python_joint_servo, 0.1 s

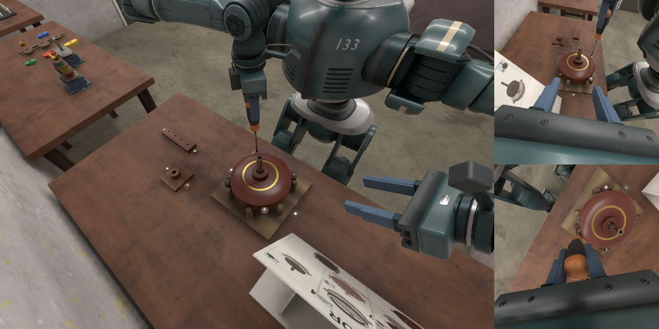R joints 115 29 -85 124 -63 91 -42, 288 -63 241, 0 0 -100, 66 75 1, 29. L joints 105 83 -93 112 -33 73 -70, 368 235 272, -1 -84 -54, -100 6 -7, 54. Torso joints 378. Base. Camera 604 220 623, -39 -41 -82, -64 77 -8
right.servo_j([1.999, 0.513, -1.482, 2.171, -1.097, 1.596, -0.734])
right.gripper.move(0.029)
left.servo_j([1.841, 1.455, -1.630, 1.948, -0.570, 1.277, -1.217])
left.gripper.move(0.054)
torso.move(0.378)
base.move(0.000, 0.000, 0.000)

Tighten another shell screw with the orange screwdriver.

right.servo_j([2.057, 0.509, -1.558, 2.175, -1.078, 1.550, -0.264])
right.gripper.move(0.000)
left.servo_j([1.842, 1.452, -1.630, 1.946, -0.570, 1.277, -1.216])
